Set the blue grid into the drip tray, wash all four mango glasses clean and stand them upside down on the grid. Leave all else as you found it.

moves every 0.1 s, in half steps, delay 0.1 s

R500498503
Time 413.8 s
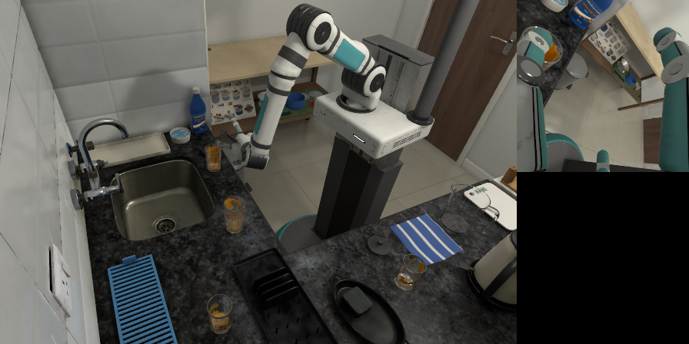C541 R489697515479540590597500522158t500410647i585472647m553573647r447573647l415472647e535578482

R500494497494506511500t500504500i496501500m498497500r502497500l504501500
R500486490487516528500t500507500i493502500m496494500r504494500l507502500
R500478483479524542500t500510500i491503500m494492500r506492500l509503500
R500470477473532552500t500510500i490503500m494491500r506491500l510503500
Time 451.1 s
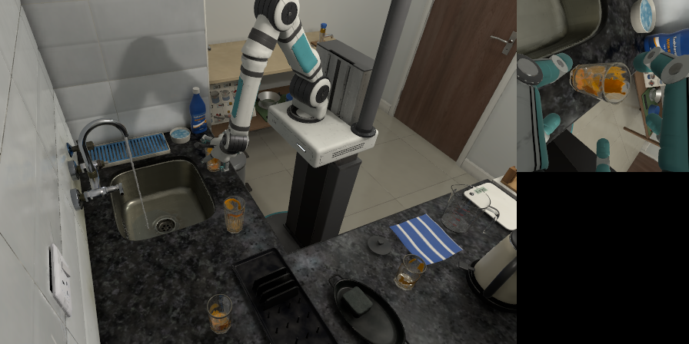C541 R466712516469570564576478562111t500437647i561480647m537552647r463552646l440480647e512572498

R481548553t500501500i498501500m499499500r501498500l501500500
R483548542t500505500i495502500m497496500r503495500l505501500
R489546532t500508500i492503500m495493500r505493500l508502500
R492536521t500511500i490503500m494491500r506491500l510503500
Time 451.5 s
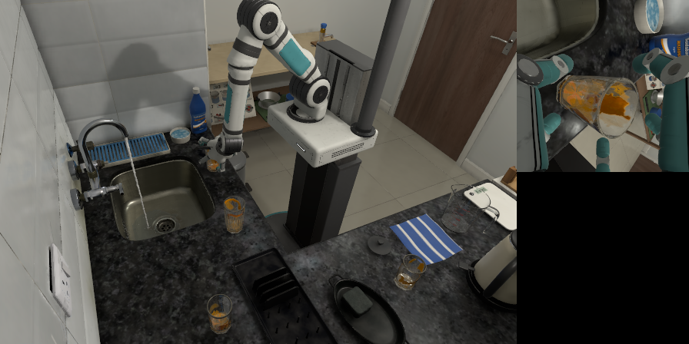C541 R461723526469570564576478562106t500439647i558481647m536550647r464549646l442481647e501578498

R495526514t500511500i489503500m493490500r507491500l511504500
R498514509t500511500i489504500m493490500r507490500l511504500
Rt500511500i489504500m493490500r507490500l498500500
Rt500511500i489504500m493490500r507490500
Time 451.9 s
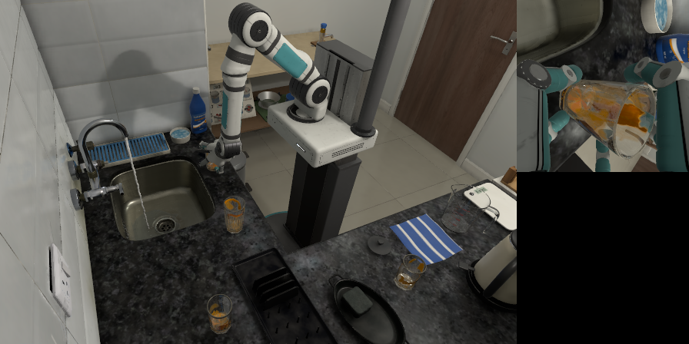C541 R460728529469570564575478562080t500452647i546485647m528539647r472539646l453484647e495584498

Rt500511500i501500500m500501500r507491500
Rt500503499i496502499m498496499r502498499l506502499
Rt500509496i484506494m490486494r508489495l521507496
Rt500519491i468511486m480471486r516478487l536511488
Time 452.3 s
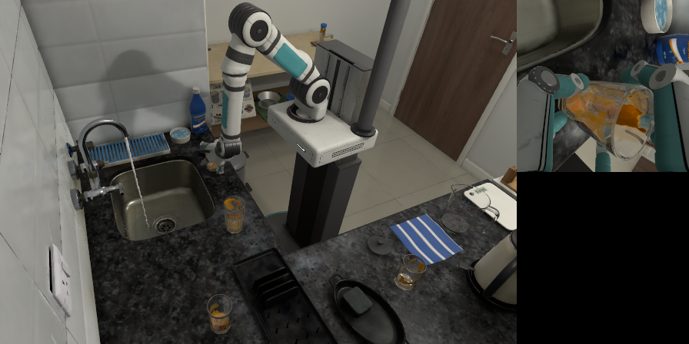C541 R460728529469570564575478562065t500462647i542486647m526537647r478531646l450484647e495584498

Rt500526487i460513479m476465479r521470480l542514482
Ri465513482m480468482l538512484
Ri468514483r519470481l536511485
Ri470515484m483470483l534510485
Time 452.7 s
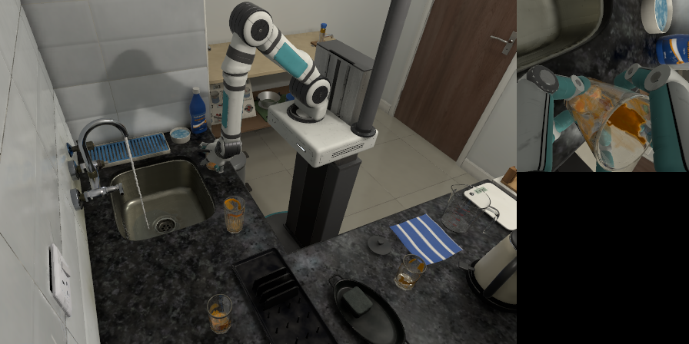C541 R460728528468571563575478562057t500464645i535486644m520532645r480530645l458487645e496583498

Rr518470481
Ri470516484
hold
hold
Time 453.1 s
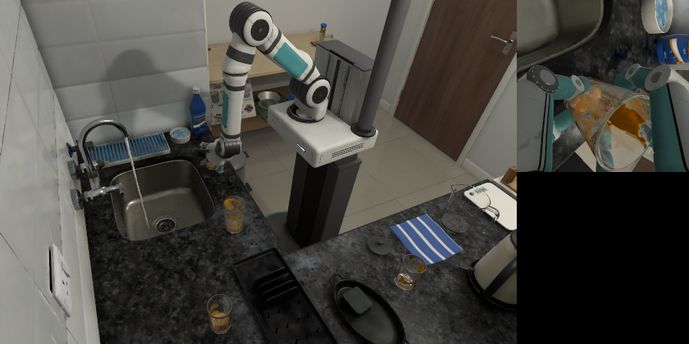C541 R460728528469571563575478562057t500465645i535486644m520532645r480530645l458487645e496583498

R501472506i470516484m484469483r517469481
R498446503
R482444491503496500500
R458458473504486498500
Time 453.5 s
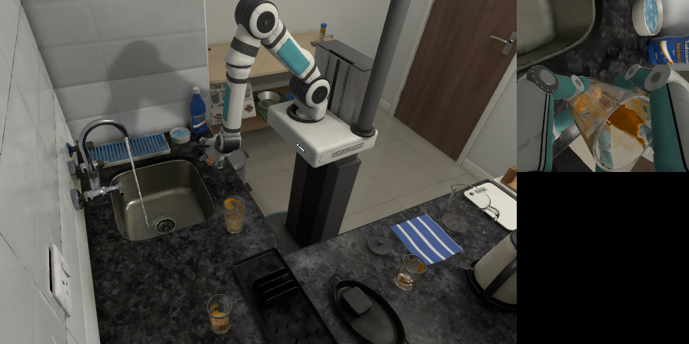C541 R460721528468571563575478562057t500464645i535486644m520532644r480529645l458486645e500579501

R432488457500462497500i471517484m486469484
R418516446495440496500
R424534448492434497500
R436544452492436497500
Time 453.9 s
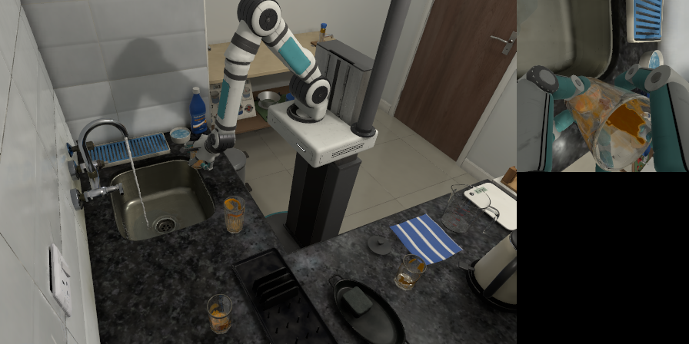C541 R444720518451572550551477583057t500464645i535486644m520532644r480529645l458486645e501577502

R445550457494438495500i471518485r517469481
R449552457495440496500
R453554460495440496500i471519484m487468484l533511485
R454556461496442499500
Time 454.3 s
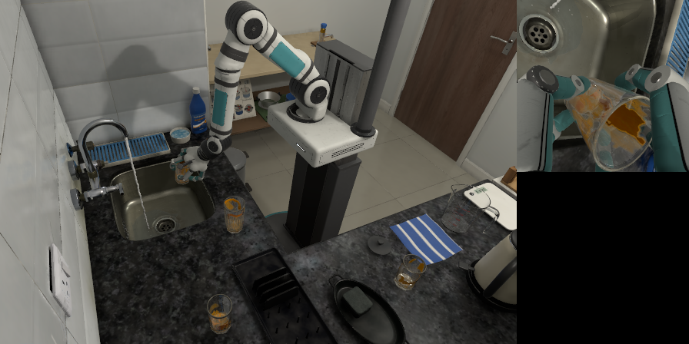C541 R431731507437575521508479597057t500464645i535486644m520532644r480529645l458486645e492584503

R453558463497442500500
R451560461499440502500
R448564459498438503500m488467484r516468480l533512485
R438572456498438506500
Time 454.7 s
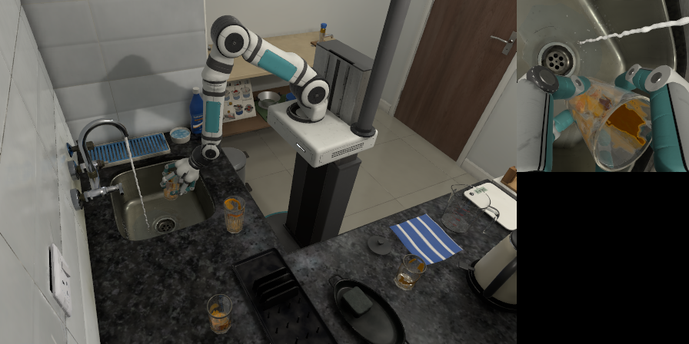C541 R420744497434575492466479592057t500464645i535487644m520532645r480529645l458486645e480595507

R428570456498448506500i472520485
R427558461500470503500
R432542467499488502500
R440532470
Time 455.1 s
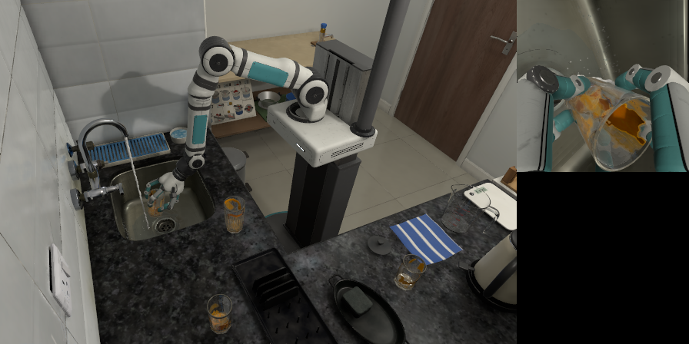C541 R404758487437573472440478577057t500464645i535487644m520532645r479529645l458486645e470613511

R448526476m489467484
R456522479
R466514485500500500500
R483504492
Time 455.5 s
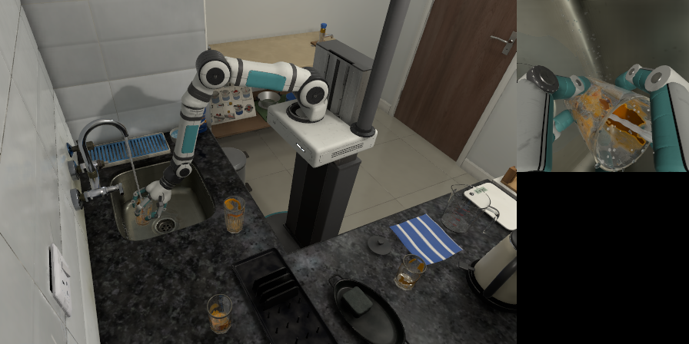C541 R393764481437572471440478577057t500464645i535487644m520532645r479529645l458486645e467623509

hold
Rt500527487i465513481m479468481r521470480l538513482
hold
R502498501
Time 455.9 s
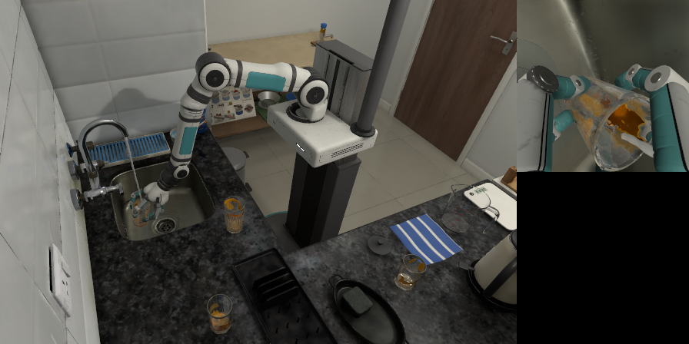C541 R391765481437573471440478577056t500465645i534486644m520532644r480530645l458487645e466624508

hold
hold
R501496498
hold
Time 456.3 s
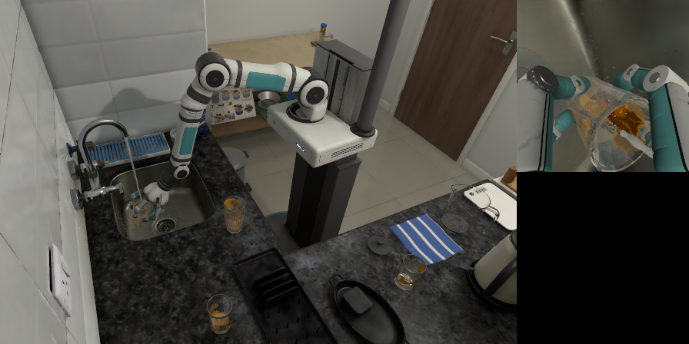C541 R391765481437573471440478577056t500465645i533486644m519532644r480530645l459487645e466624508

hold
hold
hold
hold
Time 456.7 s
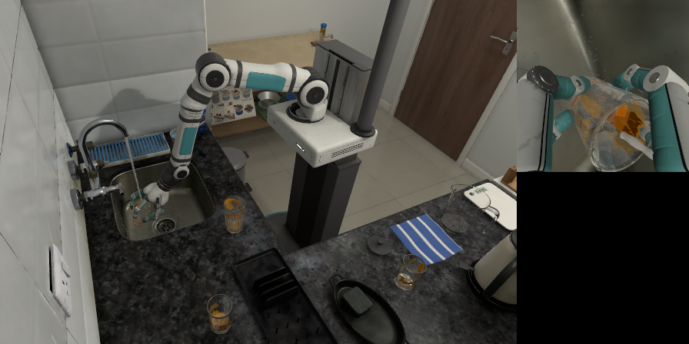C541 R391765480437573471440478577056t500465645i533486644m519532644r480530645l459487645e466624508

hold
hold
hold
hold
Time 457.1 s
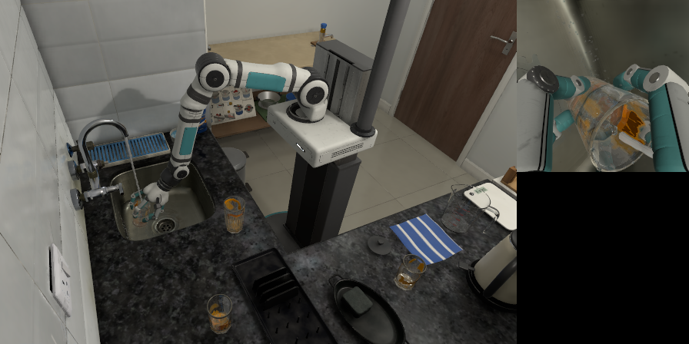C541 R391765480437573471440478577056t500465645i533486644m519532644r480530645l459487645e466624508

hold
hold
hold
hold
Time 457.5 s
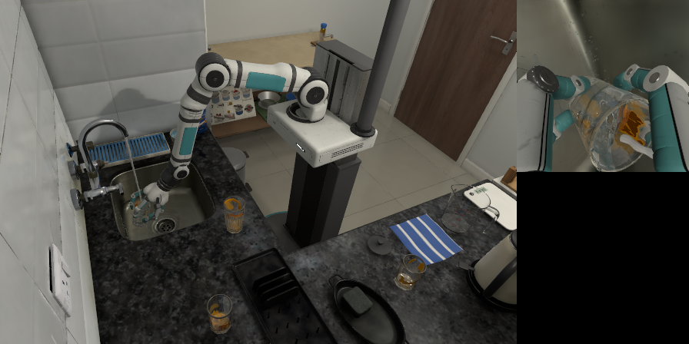C541 R391765480437573471440478577056t500465645i533486644m519532644r480530645l459487645e466624508

hold
hold
hold
hold
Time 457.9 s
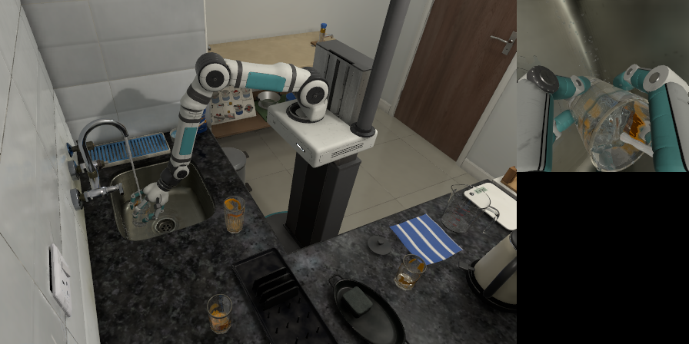C541 R391765480437573471440478577056t500465645i533486644m519532644r480530645l459487645e466625508

hold
hold
hold
hold
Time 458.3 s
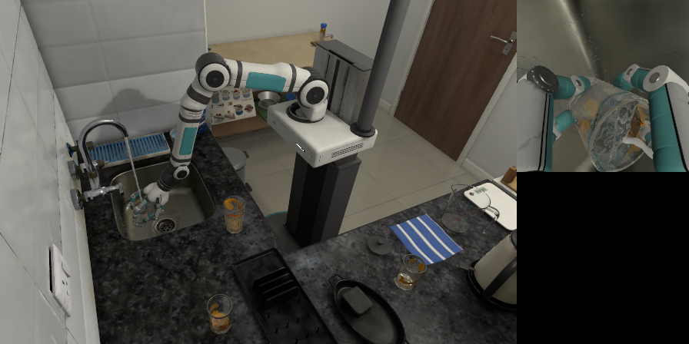C541 R391765480437573471440478577056t500465645i533486644m519532644r480530645l459487645e466625508

hold
hold
hold
hold
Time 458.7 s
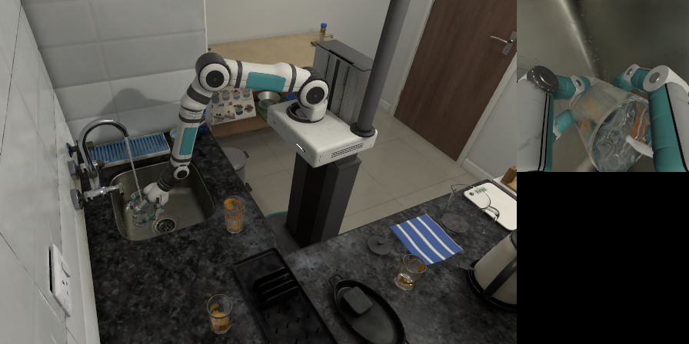C541 R391765480437573471440478577056t500465645i533486644m519532644r480530645l459487645e466625508

hold
hold
hold
hold
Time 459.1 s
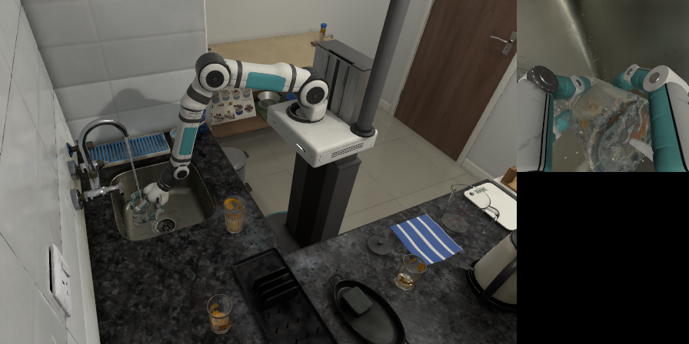C541 R391765480437573471440478577056t500465645i533486644m519532644r480530645l459487645e466625508

hold
hold
hold
hold
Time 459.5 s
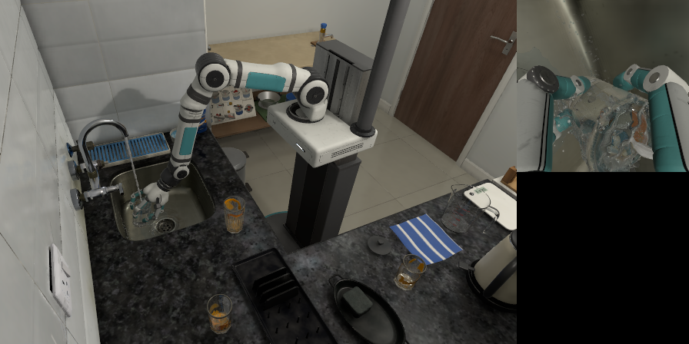C541 R391765480437572471440478577056t500465645i533486644m519532644r480530645l459487645e466625508

hold
hold
hold
hold
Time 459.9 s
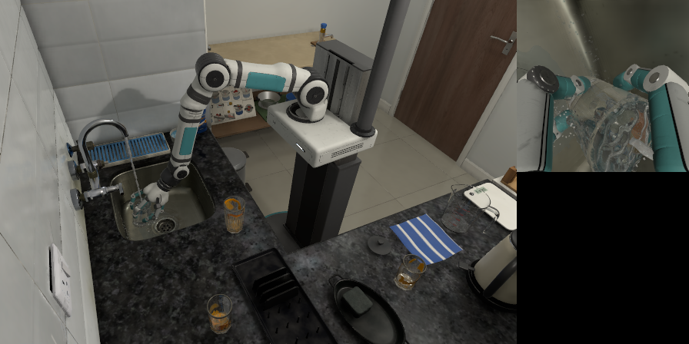C541 R391765480437572471440478577056t500465645i533486644m519532644r480530645l459487645e466625508

hold
hold
hold
hold
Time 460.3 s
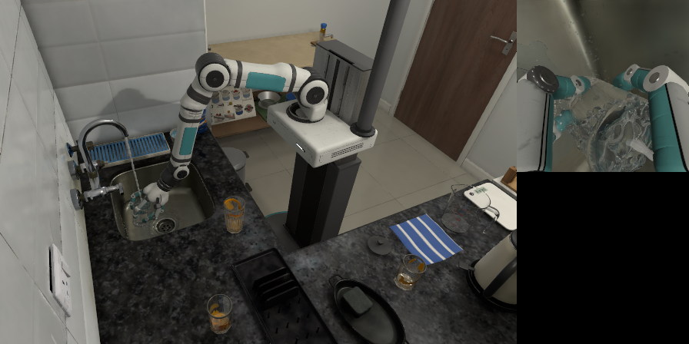C541 R391765480437572471440478577056t500465645i533486644m519532644r480530645l459487645e466625508

hold
hold
hold
hold
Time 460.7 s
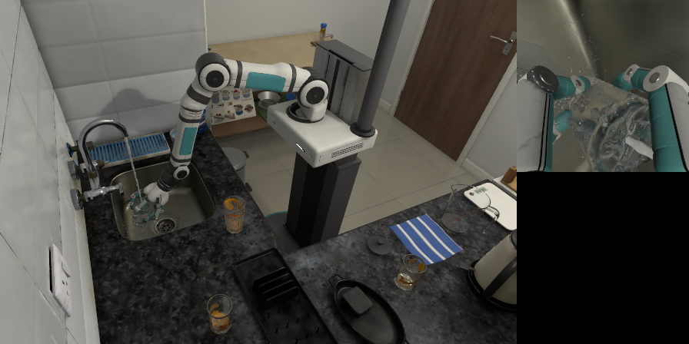C541 R391765480437572471440478577056t500465645i533486644m519532644r480530645l459487645e466625508

hold
hold
hold
hold
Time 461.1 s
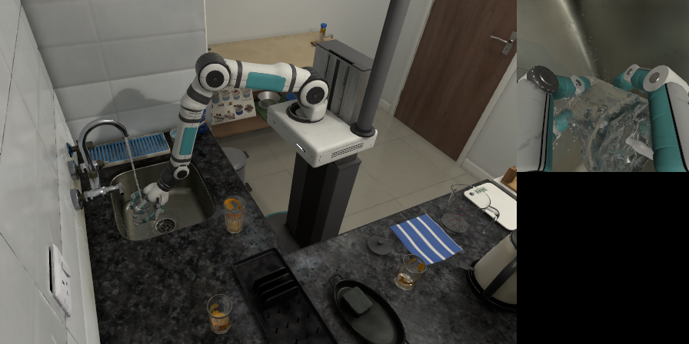C541 R391765480437572471440478577056t500465645i533486644m519532644r480530645l459487645e466625508

hold
hold
hold
hold
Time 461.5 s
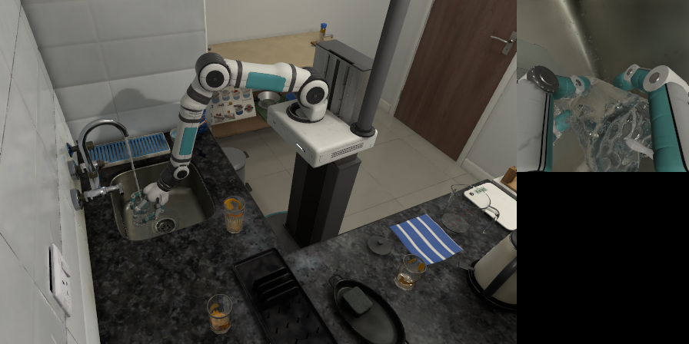C541 R391765480437572471440478577056t500465645i533486644m519532644r480530645l459487645e466625508

hold
hold
hold
hold
